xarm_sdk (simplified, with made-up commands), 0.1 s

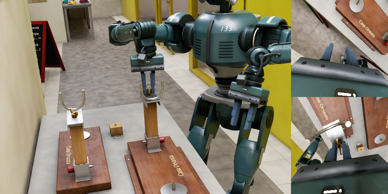R 487 -38 1074, -1 0 -100, 69 -72 0, 17. L 443 288 1006, 35 -6 -94, -17 -98 0, 40. Base. Camera 1373 740 1477, -70 -63 -34, -65 76 -6
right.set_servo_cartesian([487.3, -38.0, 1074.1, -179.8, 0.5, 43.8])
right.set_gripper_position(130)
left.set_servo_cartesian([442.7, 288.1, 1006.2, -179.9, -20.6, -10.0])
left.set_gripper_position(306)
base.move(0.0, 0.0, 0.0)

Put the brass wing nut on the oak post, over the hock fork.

right.set_servo_cartesian([487.3, -38.0, 1070.1, -179.8, 0.4, 43.8])
right.set_gripper_position(0)
left.set_servo_cartesian([442.6, 288.1, 1006.3, -179.9, -20.6, -10.0])
base.move(-0.1, -0.1, 0.0)
